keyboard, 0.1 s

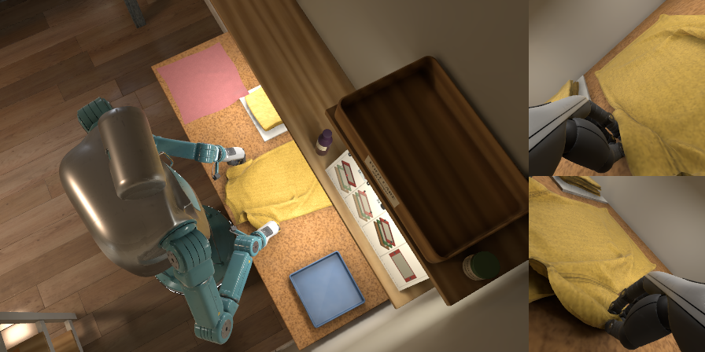R 5 1680 304, 0 100 0, 79 0 62, 0, tips 16 44 122, 23 55 125, 4 53 124. L -119 1681 588, 2 100 -4, -88 0 -47, 0, tips 15 -47 121, 24 -55 125, 5 -50 122. Base. Camera 1698, -1 95 30, 100 1 0

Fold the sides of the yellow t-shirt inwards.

R> d3 r1 s4 q1 L> a2 r1 w3 e1 middle 0 1 0
